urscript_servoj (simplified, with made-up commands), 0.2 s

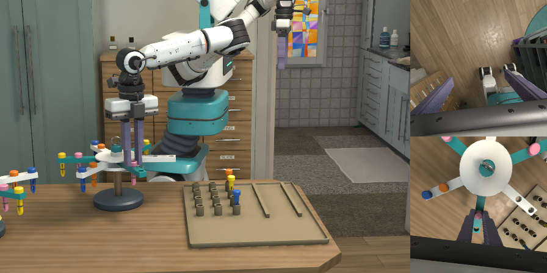R joints 123 42 74 99 67 79 84, 5 -659 150, -1 0 -100, 72 69 -1, 19. L joints 139 48 -101 117 130 -98 69, 320 190 292, 0 0 -100, 0 -100 0, 128. Torso joints 356. Base. Camera 495 -2139 620, -19 95 -25, 98 20 0
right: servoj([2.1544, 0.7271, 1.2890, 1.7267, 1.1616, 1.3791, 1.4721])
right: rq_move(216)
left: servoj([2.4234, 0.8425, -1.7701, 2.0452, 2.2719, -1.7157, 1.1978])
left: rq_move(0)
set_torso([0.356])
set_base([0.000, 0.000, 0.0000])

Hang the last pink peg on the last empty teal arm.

right: servoj([2.1518, 0.7299, 1.2975, 1.7284, 1.1654, 1.3728, 1.4718])
right: rq_move(188)
set_base([0.000, 0.000, -0.0002])
